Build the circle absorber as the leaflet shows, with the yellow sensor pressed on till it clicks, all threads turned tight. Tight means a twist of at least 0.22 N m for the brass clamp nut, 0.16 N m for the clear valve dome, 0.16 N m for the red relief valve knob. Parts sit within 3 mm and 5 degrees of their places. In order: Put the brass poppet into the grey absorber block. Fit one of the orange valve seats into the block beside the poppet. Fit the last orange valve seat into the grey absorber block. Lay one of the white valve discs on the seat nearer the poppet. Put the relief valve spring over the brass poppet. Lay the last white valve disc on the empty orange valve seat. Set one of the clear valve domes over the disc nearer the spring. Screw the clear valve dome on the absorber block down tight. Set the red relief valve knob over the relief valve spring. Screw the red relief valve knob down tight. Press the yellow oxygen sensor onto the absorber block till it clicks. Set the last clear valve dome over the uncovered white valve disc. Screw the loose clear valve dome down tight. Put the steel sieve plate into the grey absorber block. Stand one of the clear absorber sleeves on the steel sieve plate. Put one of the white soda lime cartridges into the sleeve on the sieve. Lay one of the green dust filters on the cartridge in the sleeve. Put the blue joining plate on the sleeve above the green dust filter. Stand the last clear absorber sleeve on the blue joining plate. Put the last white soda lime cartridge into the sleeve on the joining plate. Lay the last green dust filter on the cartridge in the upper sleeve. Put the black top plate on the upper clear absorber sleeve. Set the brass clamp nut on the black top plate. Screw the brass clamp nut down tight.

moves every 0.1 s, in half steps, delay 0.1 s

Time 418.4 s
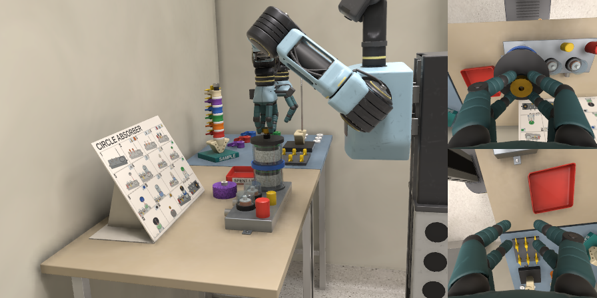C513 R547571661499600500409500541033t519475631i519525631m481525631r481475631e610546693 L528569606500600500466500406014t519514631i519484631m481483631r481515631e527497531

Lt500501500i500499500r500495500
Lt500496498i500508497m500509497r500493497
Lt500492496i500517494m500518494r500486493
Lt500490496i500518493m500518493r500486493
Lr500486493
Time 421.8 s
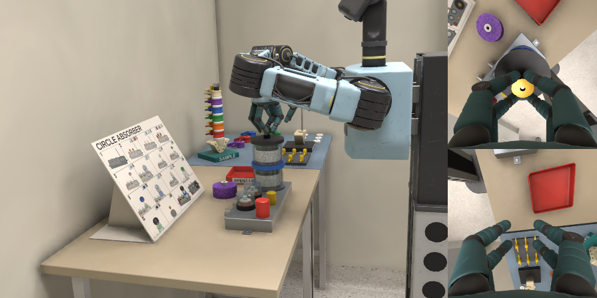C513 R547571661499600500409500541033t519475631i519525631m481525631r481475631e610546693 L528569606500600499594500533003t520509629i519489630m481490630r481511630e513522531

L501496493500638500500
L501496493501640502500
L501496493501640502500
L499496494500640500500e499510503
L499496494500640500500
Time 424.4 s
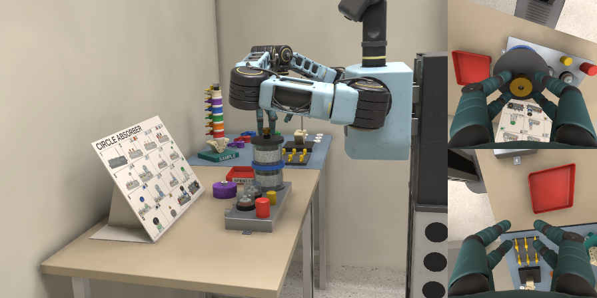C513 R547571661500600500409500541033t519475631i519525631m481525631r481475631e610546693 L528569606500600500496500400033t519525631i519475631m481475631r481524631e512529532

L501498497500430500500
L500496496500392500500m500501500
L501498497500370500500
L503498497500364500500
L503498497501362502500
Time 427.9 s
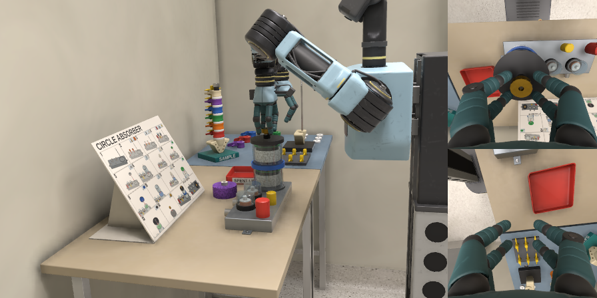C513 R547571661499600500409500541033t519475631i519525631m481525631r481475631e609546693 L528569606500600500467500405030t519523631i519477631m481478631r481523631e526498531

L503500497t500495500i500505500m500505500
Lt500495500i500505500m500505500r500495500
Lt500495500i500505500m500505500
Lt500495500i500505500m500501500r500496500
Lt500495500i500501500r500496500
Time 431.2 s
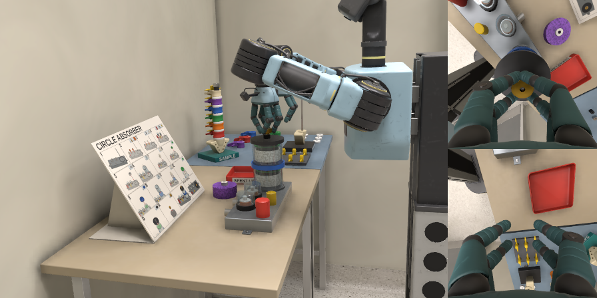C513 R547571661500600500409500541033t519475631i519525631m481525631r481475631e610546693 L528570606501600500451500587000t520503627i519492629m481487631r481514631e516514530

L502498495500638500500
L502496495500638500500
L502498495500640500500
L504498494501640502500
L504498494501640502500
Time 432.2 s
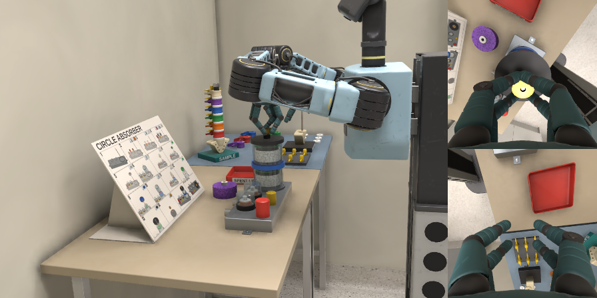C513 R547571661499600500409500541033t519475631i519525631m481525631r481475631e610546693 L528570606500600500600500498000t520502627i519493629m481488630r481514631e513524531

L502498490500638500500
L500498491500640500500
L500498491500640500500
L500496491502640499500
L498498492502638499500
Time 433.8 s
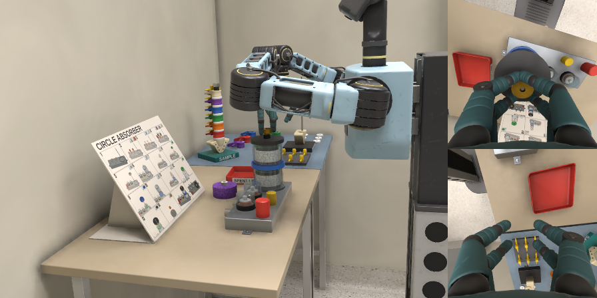C513 R547571661499600500409500541033t519475631i519525631m481525631r481475631e609546693 L529570606500600500494500400000t520501626i519493629m481487630r481514631e512530533

hold
Lt499497498i500514492
Lt499498498i500513492
L501500497500500500500t498499498
Li500512492
Lt498499499i500511493
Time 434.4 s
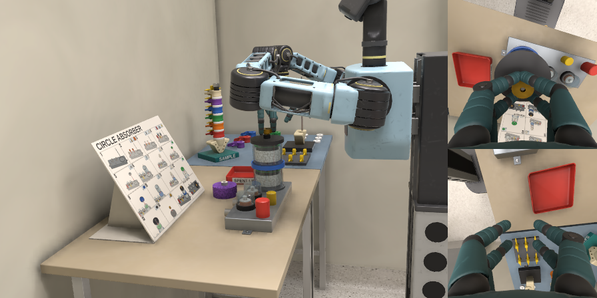C513 R547571661499600500409500541033t519475631i519525631m481525631r481475631e610546693 L529570606499600499494499400000t520502626i519493628m481488630r481514631e512529533

Lt499500499i500510493
hold
Lt499503499i500507495m500517491r500480490
Lt499512503i500495500m500506497r500491496
Lt500522504i500482503m500494500r500504499
Lt500524505i500478504m500489501r500509500
Lt499519504i500480504m500489501r500510501
L504498498t499507502i500490502r500508501
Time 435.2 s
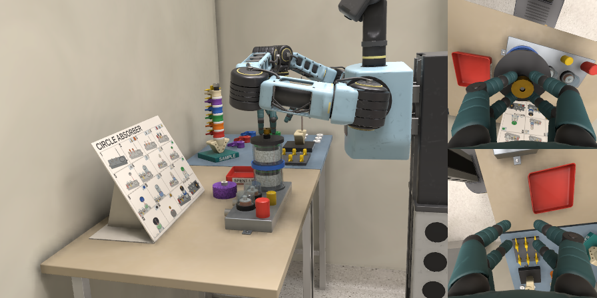C513 R547571661500600500409500541033t519475631i519525631m481525631r481475631e610546693 L529570606500600499494499400031t520524630i519477630m481482630r481519630e512529533

L501498497t499500501i500499501m500497501r500503501
L495496494502498499500t499496500i500503500
L492496493502472499500
L495496494502430499500i500503500r500499500
L500498496500394500500t500498500
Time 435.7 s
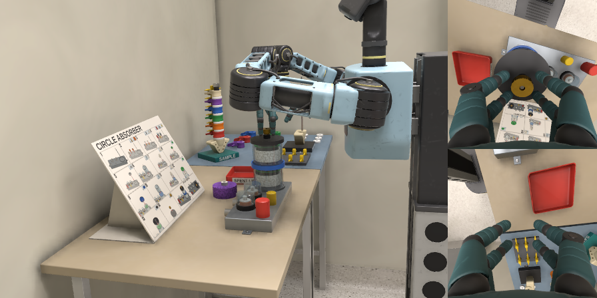C513 R547571661499600500409500541033t519475631i519525631m481525631r481475631e610546693 L528570606500600500497500400036t519526631i519473632m481477632r481524632e512529532

L501498497500372500500
L501500497500364500500i500501500
L501500497500362500500t500499500
L503500497500362500500
L503498497500360500500t500499500i500501499m500500499
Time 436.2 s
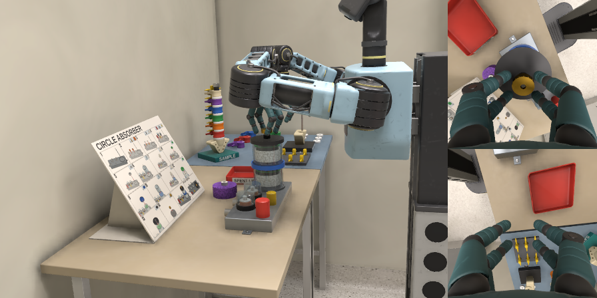C513 R547571661499600500409500541033t519475631i519525631m481525631r481475631e610546693 L528570606500600500580500440032t518524631i519475632m481477632r481523632e512527532

L503498497500360500500
L501498497500360500500
L501498497500362500500i500501500
L501498497500362500500
L501500497500362500500e505478497
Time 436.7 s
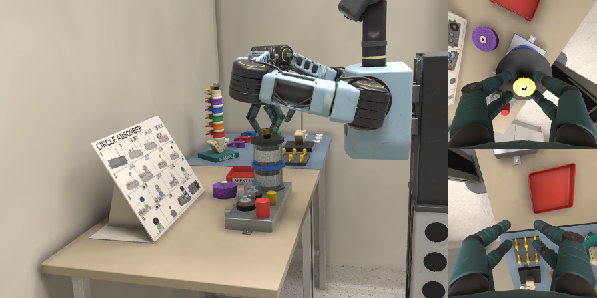C513 R547571661499600500409500541033t519475631i519525631m481525631r481475631e610546693 L528569606500600499597500526030t518523631i519477631m481477631r481523632e513524531

L501500497500360500500
L503500497500360500500
L503498497501360502500
L503498497500362500500
L501498497500362500500
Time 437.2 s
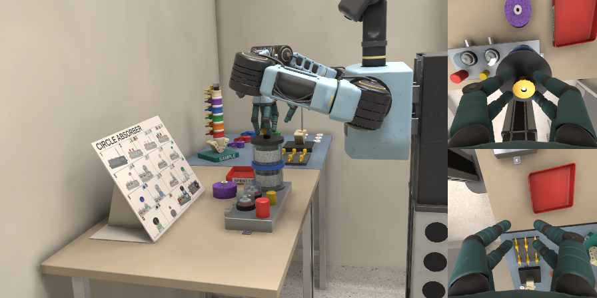C513 R547571661499600500409500541033t519475631i519525631m481525631r481475631e610546693 L528570606500600500521500598030t518523631i519477631m481477631r481523632e514519530

L501498497500362500500
L501498497500360500500
L501500497500360500500e513470499
L503500497500360500500
L503500497500362500500
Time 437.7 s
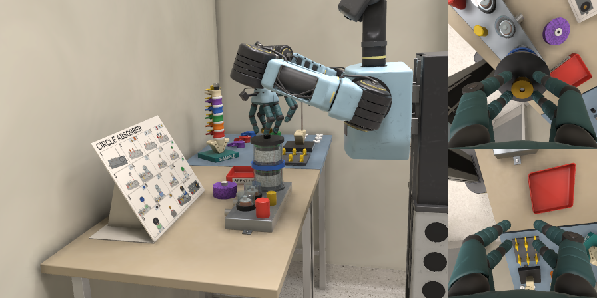C513 R547571661499600500409500541033t519475631i519525631m481525631r481475631e610546693 L528570606500600500429500570030t518523631i519477631m481477631r481523632e516514530

L501498497500362500500
L501498497500362500500
L501498497500360500500
L501498497500360500500
L501498497500362500500
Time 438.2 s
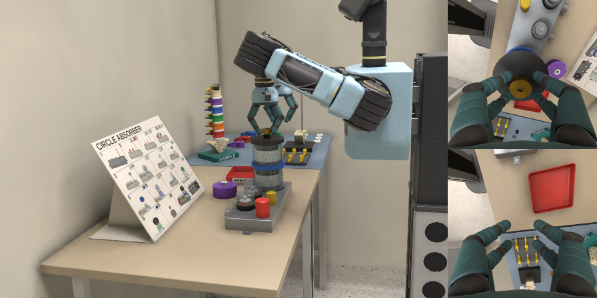C513 R547571661499600500409500541033t519475631i519525631m481525631r481475631e610546693 L528570606500600500402500478030t518523631i519477631m481477631r481523632e519507530

L503500497500362500500
L503500497500362500500
L501500497500384500500
L501498497500426500500
hold
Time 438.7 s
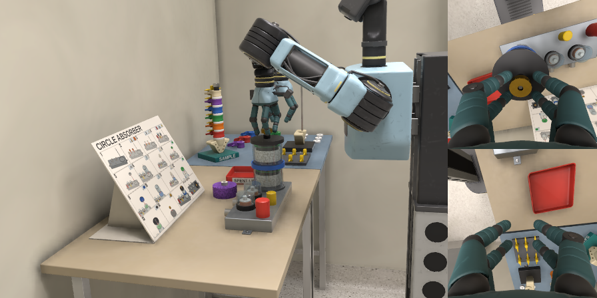C513 R547571661499600500409500541033t519475631i519525631m481525631r481475631e610546693 L528570606500600500454499411030t518523631i519477631m481477631r481523632e523502530

hold
Lt500495500i500505500m500504500r500494499
hold
Lt500495500
Lt500495500i500502500m500504500r500495500
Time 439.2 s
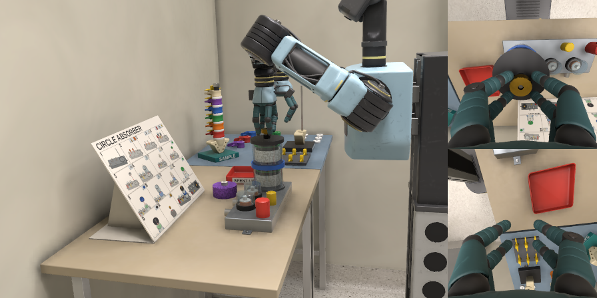C513 R547571661499600500409500541033t519475631i519525631m481525631r481475631e610546693 L528569606500600500467500405023t518519631i519480631m481480631r481519631e523502530

Lt500495500i500499500m500504500r500496500
Lt500495500i500499500m500504500r500496500
Lt500495500m500504500r500496500
Lt500500499m500504500r500496500
Lt500501500m500504500r500496500
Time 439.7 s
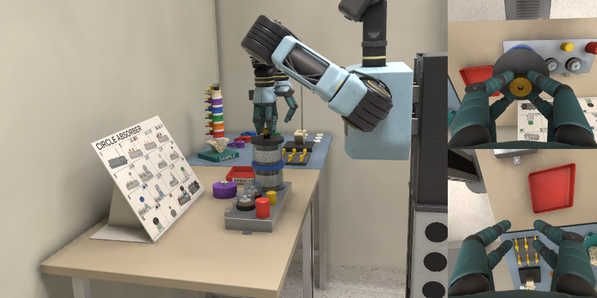C513 R547571661499600500409500541033t519475631i519525631m481525631r481475631e610546693 L528569606500600500467500406017t518514631i519480631m481484631r481513631e523502530

Lm500504500r500496500
Lm500505500r500496500
Lm500505500r500496500
Lm500505500r500501500
Lm500506500r500501500
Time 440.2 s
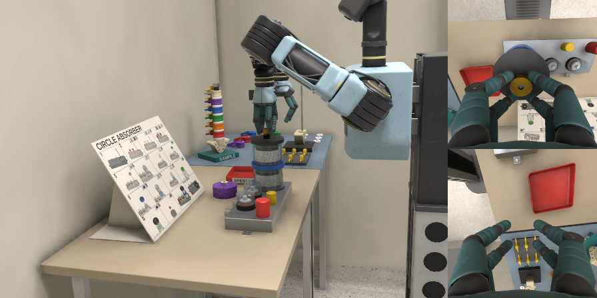C513 R547571661499600500409500541033t519475631i519525631m481525631r481475631e610546693 L528569606500600500467500406019t519515631i519480631m481487632r481510631e523502530

Lm500507499
Lm500508499
Lt500494498i500509498m500510496r500492497
Lt500488495i500517494m500517491r500483492
Lt500484493i500523490m500524486r500477488
Lr500481490
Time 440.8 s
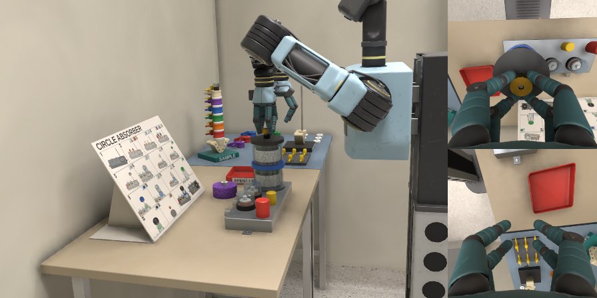C513 R547571661500600500409500541033t519475631i519525631m481525631r481475631e610546693 L528570606500600500467500406013t519513630i519483630m481492631r481505629e523502530

Lt499486494i500521491
Lm500521488r500485492
hold
hold
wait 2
L503498497502524499500
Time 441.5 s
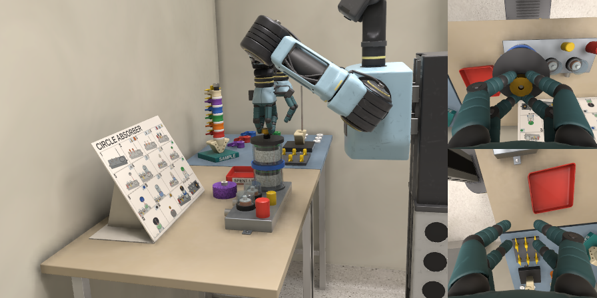C513 R547571661499600500409500541033t519475631i519525631m481525631r481475631e610546693 L528570606500600500467500406012t519512630i519484630m481493631r481504629e523502530

L503498497502566499500
L503498497500606500500
L504496494500628500500i500521491m500518490r500488494
L504496494500638500500
L503498492500640500500
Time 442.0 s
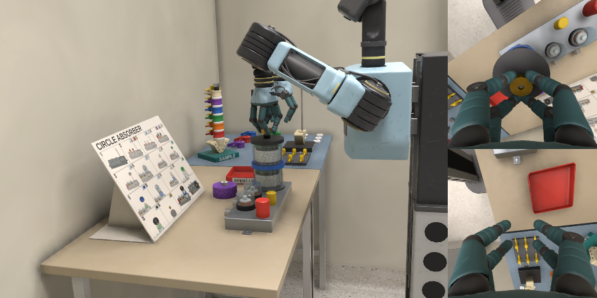C513 R547571661499600500409500541033t519475631i519525631m481525631r481475631e610546693 L528570607501600500416500446012t520512630i519484630m481496630r481502629e520507530

L502498490501642502500
L502498490501640502500e485526500
L499498489501640502500i501522490m501516491e487524501
L499496489500640500500
L499498487500640500500
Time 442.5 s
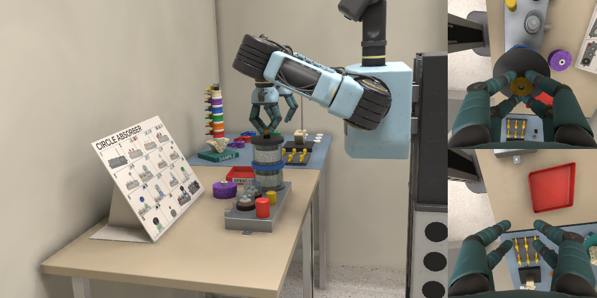C513 R547571662499600500409500541033t519475631i519525631m481525631r481475631e609546693 L528570607500600500409500542011t520512630i519484630m481496630r481503629e517512530

L497498488500642500500
L495498489500640500500
L493496490503640501500
L493498490502640499500i501521490m501515492r501488493
L491498491502640499500
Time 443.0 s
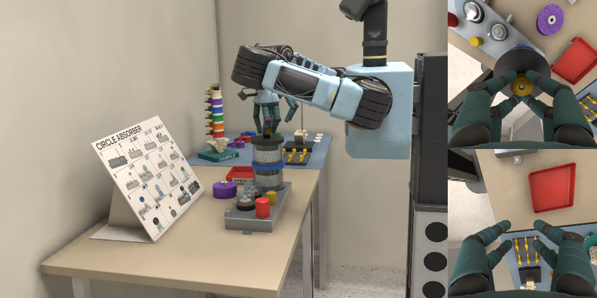C513 R548571661499600500409499541033t519475631i519525631m481525631r481475631e609546693 L529570606500600500487500599011t520512630i519485630m481497630r481503629e514518530

L492498493501640502500i501520490m501514492r501488493
L490498493501640502500i501520490m501514492r501487493
L491498495501640502500i501520491m501513493r501487493
L491498495500640500500i501520491m501513493r501487493
L492498497500640500500t498485493i501519491m501513493r501487493
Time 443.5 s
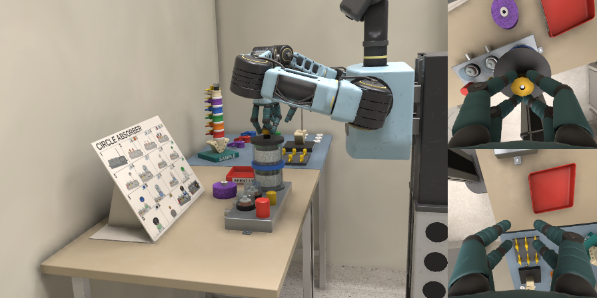C513 R547571661499600500409499541033t519475631i519525631m481525631r481475631e609546693 L529570606500600500576500565011t520513630i519485630m481497630r481503629e513523531

L492498497500640500500i501519491m501513493r501487493e498512505
L493498499501640502500i501519491m502512493r501487493
L495496498501640502500i502519491m502512493r502487493
L495496498501640502500i502520490m502512493r502487493
L496498500500640500500i502520490m502512493r502487493
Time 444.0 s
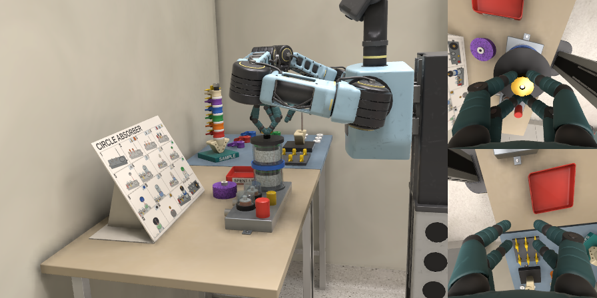C513 R547571661499600500409500541033t519475631i519525631m481525631r481475631e610546693 L528570605500600500596500471011t520513630i519485630m481497630r481503629e512526531

L497498499500640500500i502520490m502512493r502487493
L497498499500640500500i502520490m502512493r502487493
L499498498501640502500i502520490m502512493r502488493
L499496498501640502500i502520490m502512493r502488493
L499496498503616501500i502520490m500517489r500485491
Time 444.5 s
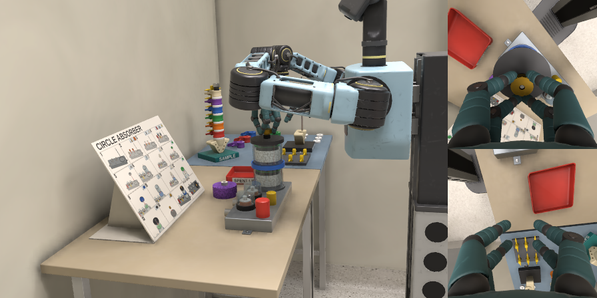C513 R547571661499600500409500541033t519475631i519525631m481525631r481475631e610546693 L528570606500600500527500404012t520512630i519485630m481497630r481503629e512529532

L501496497500574500500i502520490
Li502520490
Li503521490r500485491
Lt498490496i503514494m501511494r501491495
Li503514494
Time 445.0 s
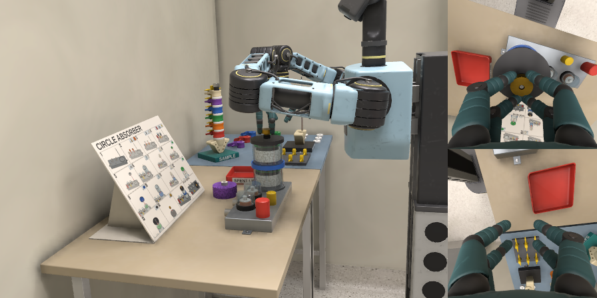C513 R547571661499600500409500541033t519475631i519525631m481525631r481475631e610546693 L528570606500600500495500400012t520512630i519484630m481496630r481502629e512530532

Li504514494
Li503515494
Li503515494r501491495
L503494497i503515494m501512493r501491495
Li503515494m501512493r501491495
Li503515494m501512493r501491495
Li503515494m501512493r501491495
Lt498490496i503515494m501512493
Li503515494m501512493
Lt499493497i503511496m501509495r500493496
Lt499497499i501504499m500503499r500498499
Lt500501500i500499500m500499500r500501500
Lt500503500i500497500m500497500r500503500
Lt500505500i500495500m500495500r500505500
Lt499511500i500490500m500482500r500519501
Lt499512500i500489500m500479500r500522501
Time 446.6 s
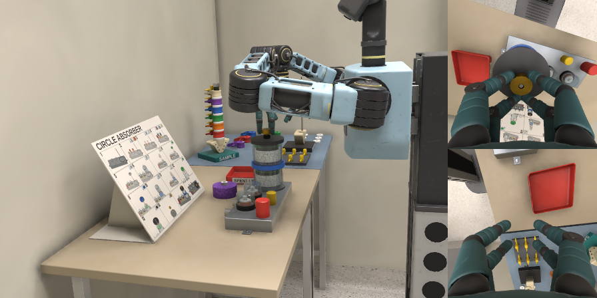C513 R547571661500600500409500541033t519475631i519525631m481525631r481475631e610546693 L528570606500600500495500400021t520517630i519479631m481492630r481506629e512530532

Lt499505500i500493500m500479499r500523501
Li500501500m500491500r500509501
Lt500498501i500506501m500500501r500500501
Lm500504501
Li500504500
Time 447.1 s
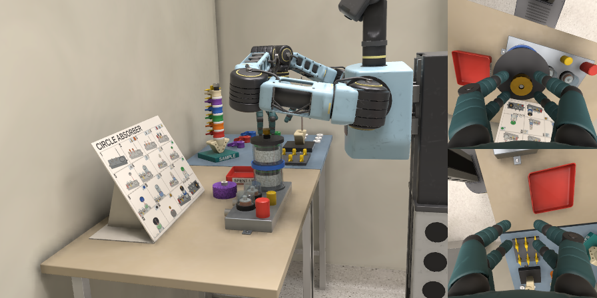C513 R547571661500600500409500541033t519475631i519525631m481525631r481475631e610546693 L528569606500600500495500400033t519524631i519474631m481474631r481525631e512530533

hold
L504498498
L505498497500492500500m500501500
L504498498500454500500
L504500498500410500500
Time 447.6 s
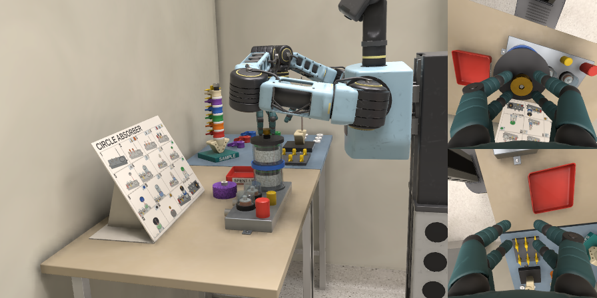C513 R547571661499600500409500541033t519475631i519525631m481525631r481475631e610546693 L528569606500600500502500400030t519524631i519477631m481477631r481523631e512530533

L504500498500376500500
L503500497500362500500
L501498497500356500500
L501498497500356500500e503482497
L501498497500356500500
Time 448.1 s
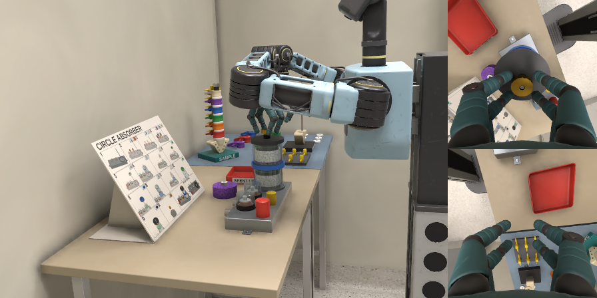C513 R547571661499600500409500541033t519475631i519525631m481525631r481475631e610546693 L528569606500600499582499443030t519524631i519477631m481477631r481523631e512527532

L503498497500356500500
L501500497501356502500
L503500497501356502500
L501500497500356500500
L501498497500356500500
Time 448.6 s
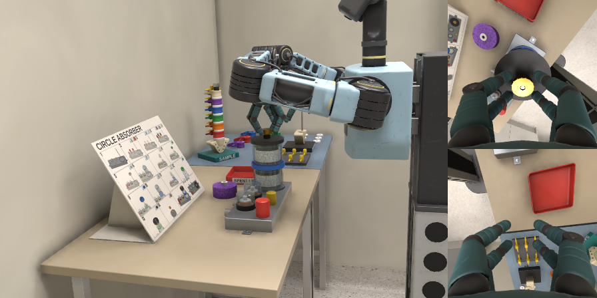C513 R547571661499600500409500541033t519475631i519525631m481525631r481475631e610546693 L528570606500600500591500542030t519524631i519477631m481477631r481523631e513524532

L501498497500356500500e506474495
L503498497500356500500
L503498497500356500500
L503498497500356500500
L501498497500356500500
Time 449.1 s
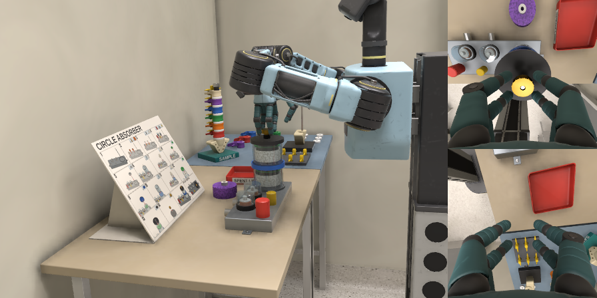C513 R547571661499600500409500541033t519475631i519525631m481525631r481475631e610546693 L529569606500600500510500599030t519524631i519477631m481477631r481523631e514519531

L501500497500356500500
L501500497500356500500
L501500497500362500500
L501498497500402500500
L503498497500446500500
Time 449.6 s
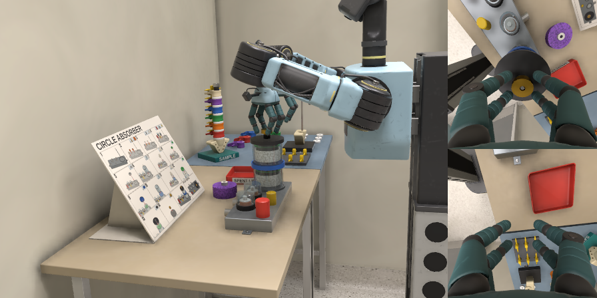C513 R547571661499600500409500541033t519475631i519525631m481525631r481475631e610546693 L528570606500600500424500565030t519524631i519477631m481477631r481523631e516514530

L501498497
Lt500494500i500505500m500505500r500495500
hold
Lt500494500m500505500r500495500
Lt500494500i500505500m500505500r500495500
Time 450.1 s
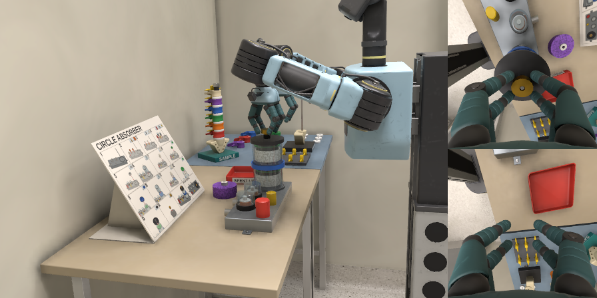C513 R547571661499600500409500541033t519475631i519525631m481525631r481475631e610546693 L528569606500600500418500558020t519518631i519481631m481481631r481519631e516514530

Lt500494500i500505500m500505500r500495500
Lt500494500m500505500r500495500
Lt500494500i500505500m500505500r500495500
Lt500499499i500505500m500501500r500499500
Lt499494497i500508497m500508497r500492497
L503500497t499489495i500515493m500517493r500484493
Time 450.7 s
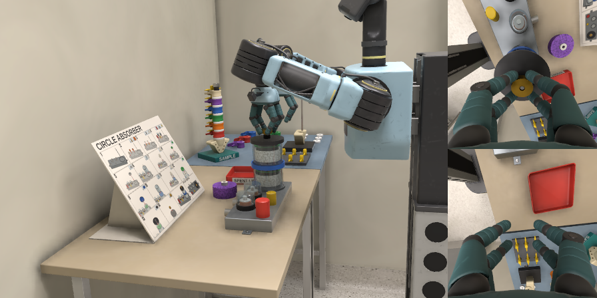C513 R547571661499600500409500541033t519475631i519525631m481525631r481475631e610546693 L528569606500600500418500558009t519512631i519487631m481485631r481515631e516514530

Lt500484492i500521488m500523488r500477488
Lt500485493i500520490m500522489r500478489
hold
Lt499492496
Li500516492
hold
L502496499500506500500
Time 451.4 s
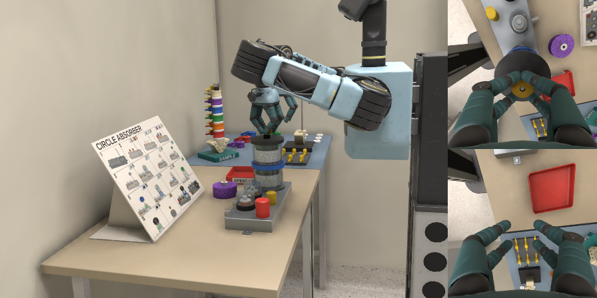C513 R547571661499600500409500541033t519475631i519525631m481525631r481475631e610546693 L528570606500600500418500558000t520505628i519491629m481487630r481513631e516514530

L502496499500540500500
L502496499500582500500
L504498498501612502500
L504498498501626502500
L503498497501630502500
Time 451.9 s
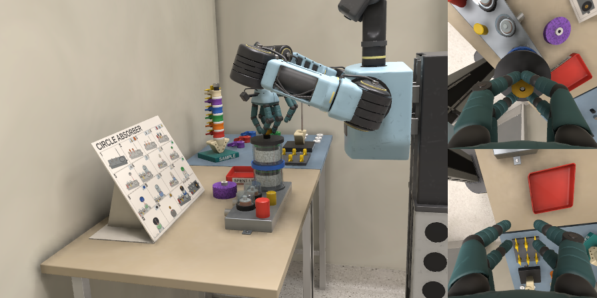C513 R547571661500600500409500541033t519475631i519525631m481525631r481475631e610546693 L528570606501600500451500587000t520505628i519491629m481487630r481513631e515516530

L503498497500630500500
L503496497501630502500
L503498497501630502500
L503498497501632502500e497514503
L503498497500632500500
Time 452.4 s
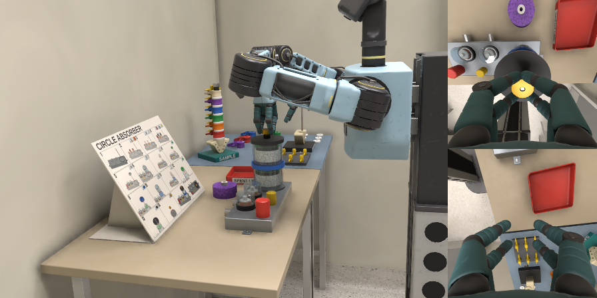C513 R547571661499600500409500541033t519475631i519525631m481525631r481475631e610546693 L528570606500600500549500587000t520505628i519491629m481488630r481514631e513521531

L503496497500630500500
L503496497500630500500
L502498495501630502500
L502498495501630502500
L502498495501630502500
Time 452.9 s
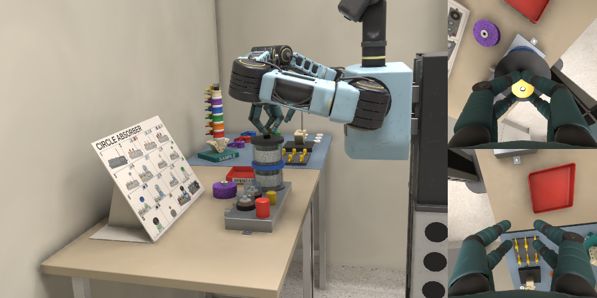C513 R547571661499600500409500541033t519475631i519525631m481525631r481475631e610546693 L528570606500600500598500521000t520505628i519491629m481488630r481514631e513524532

L502498495500630500500
L502498495500630500500
L504496494502624499500
L504496494502590499500
L504496494500550500500
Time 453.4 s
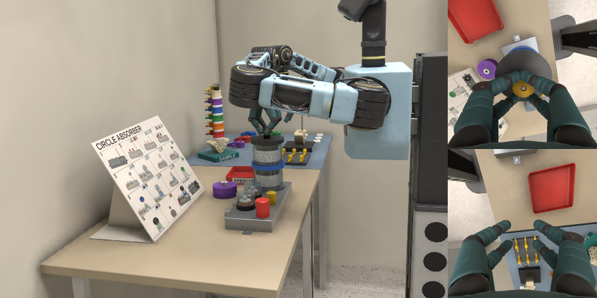C513 R547571661500600500409500541033t519475631i519525631m481525631r481475631e610546693 L528570606500600500577500436000t521499625i519491629m481492629r481513630e512528532

Lt498498499i500518491r500478489
hold
hold
hold
L504496494500512500500
L504496494500522500500
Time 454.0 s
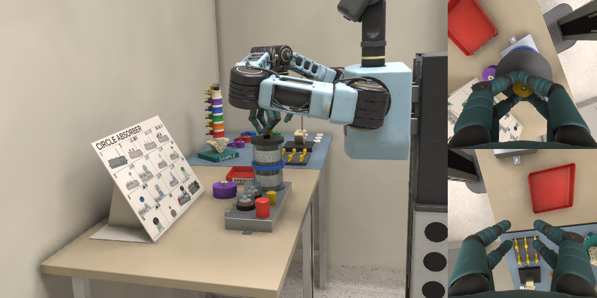C513 R547571661500600500409500541033t519475631i519525631m481525631r481475631e610546693 L528570606500600500567499426000t521498625i519489630m481493629r481512630e512528532

L504496494500522500500
Lt497499500r500479490
hold
Lm500515492
L506498493501502502500
hold
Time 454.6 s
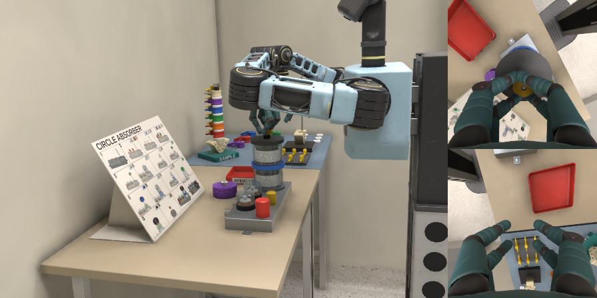C513 R547571661500600500409500541033t519475631i519525631m481525631r481475631e610546693 L528570606501600500560499420000t521497625i519490630m481494629r481512630e512529532

hold
hold
L504498494500512500500
L504498494500522500500
L504496494498522501500
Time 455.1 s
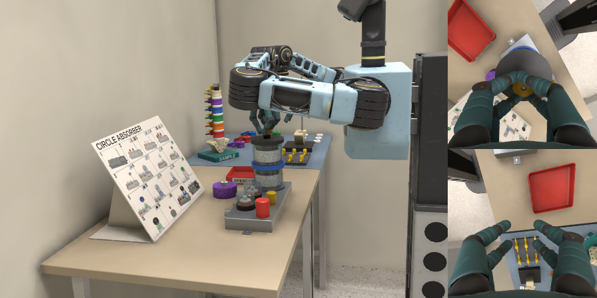C513 R547571661500600500409500541033t519475631i519525631m481525631r481475631e610546693 L528570607501600500556500417000t521497625i519490630m481494629r481512630e512529532

hold
hold
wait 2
L502498495500500500500
hold
hold
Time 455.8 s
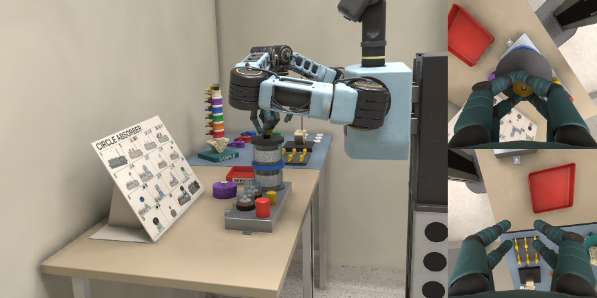C513 R547571661499600500409500541033t519475631i519525631m481525631r481475631e610546693 L528570607501600500552499414000t521497625i519490630m481494629r481513631e512529533

hold
Lt499501500i500518490m500513492r500480490
Lt499509503i500508495m500503497r500490495
Lt499521506i500494500m500489502r500504500
Lt499527506i500485501m500482502r500510500
L504498494t499531507i500483503m500481503r500511501
Lt498532506i500488501m500486501r500509500
